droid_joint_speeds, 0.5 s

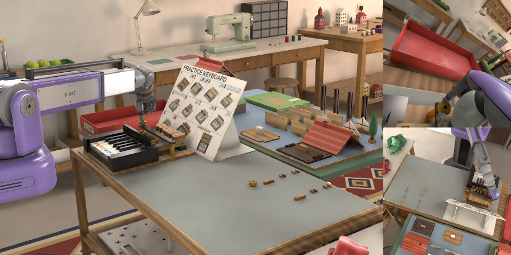R joints -35 84 160 23 -54 -39, 597 477 94, -2 0 -100, 41 91 -1, 2, tips 14 32 121, 18 65 123, 7 32 72, -8 28 66, -16 30 57. Torso joints 687. Base. Camera -86 -1384 714, 41 86 -31, 90 -44 -4

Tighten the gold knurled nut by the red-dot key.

[-0.34, 0.00, 0.000, -1.66, -0.21, 2.92, 1.00, 0.003, 0.000, 0.002, 0.000, 0.000, 0.000, 0.000, 0.000, -0.003, -0.001, 0.001, -0.003, 0.000, 0.000, 0.000, 0.000, 0.000, 0.000, 0.000]
